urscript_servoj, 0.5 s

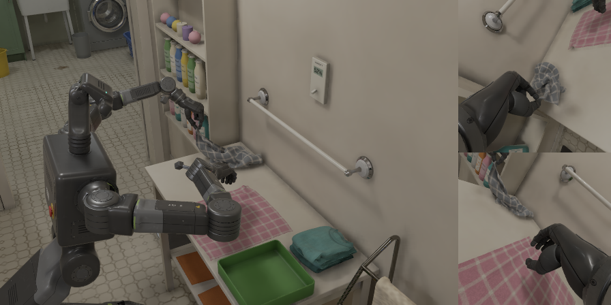R joints 94 30 -94 114 34 -55 67, 524 30 841, 25 17 -95, 78 54 30, 30, tips 16 24 124, 21 69 126, 4 70 126, -13 70 122, -28 72 109. L joints 90 66 -73 71 112 -61 -42, 598 424 887, 10 -9 -99, -76 63 -14, 0, tips 15 -40 123, 16 -54 124, 6 -45 63, -10 -43 56, -22 -42 51. Torso joints 182. Base. Camera -73 -1318 1841, 37 78 -50, 90 -44 -2
servoj([1.6324, 0.5279, -1.6405, 1.9827, 0.5859, -0.9578, 1.1724]) # right
rq_move(175) # right
set_thumb([0.016, 0.024, 0.124]) # right
set_index([0.021, 0.069, 0.126]) # right
set_middle([0.004, 0.070, 0.126]) # right
set_ring([-0.013, 0.070, 0.122]) # right
set_little([-0.028, 0.072, 0.109]) # right
servoj([1.5693, 1.1602, -1.2717, 1.2319, 1.9622, -1.0668, -0.7391]) # left
rq_move(255) # left
set_thumb([0.015, -0.040, 0.123]) # left
set_index([0.016, -0.054, 0.124]) # left
set_middle([0.006, -0.045, 0.063]) # left
set_ring([-0.010, -0.043, 0.056]) # left
set_little([-0.022, -0.042, 0.051]) # left
set_torso([0.182])
set_base([0.000, 0.000, 0.0000])

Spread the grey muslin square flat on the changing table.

set_thumb([0.015, 0.024, 0.124]) # right
servoj([1.5680, 1.1673, -1.2808, 1.3251, 1.9227, -1.0245, -0.6508]) # left
set_thumb([0.019, -0.066, 0.111]) # left
set_index([0.021, -0.029, 0.111]) # left
set_little([-0.021, -0.042, 0.051]) # left
set_base([0.003, 0.024, 0.0000])
